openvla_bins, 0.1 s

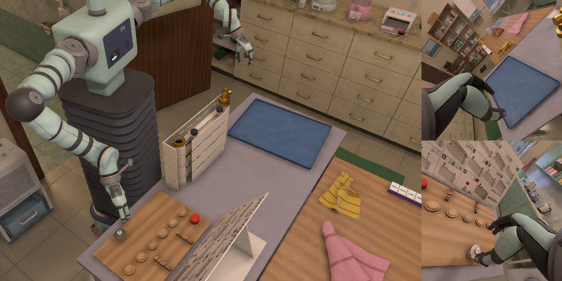R -297 240 1174, -4 72 69, 40 65 -65, 54, tips 13 6 105, 20 73 105, 5 73 106. L 151 -359 1577, -4 72 69, -86 -38 35, 23, tips 13 -14 105, 12 -64 105, 5 -37 62. Base. Camera 1968, 4 -72 -69

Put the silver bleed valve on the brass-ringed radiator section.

123 142 133 127 127 127 172 128 128 128 128 128 128 128 128 128 128 128 128 128 128 128 74 128 128 128 128 128 128 128 128 128 128 128 128
